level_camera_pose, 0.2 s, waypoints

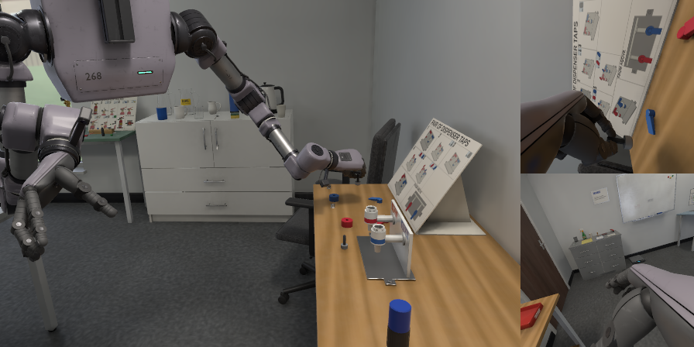R -287 236 531, 64 67 -38, -53 2 -85, 96, tips 15 -12 123, 26 105 124, 5 106 125, -16 106 122, -40 102 103. L 318 425 1285, 38 64 67, -92 34 19, 0, tips 15 -38 125, 21 -57 126, 5 -43 71, -11 -40 62, -27 -38 57. Base. Camera 525, -1 30 95, 100 5 0
R428559383564567462447502415096t500500500i500500500m500500500r500500500l500500500 L580606571538564567408534519000t500500500i500500500m500500500r500500500l500500500 B500500500

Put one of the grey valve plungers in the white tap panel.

L578601557542564564410534526000t501497499i500503499
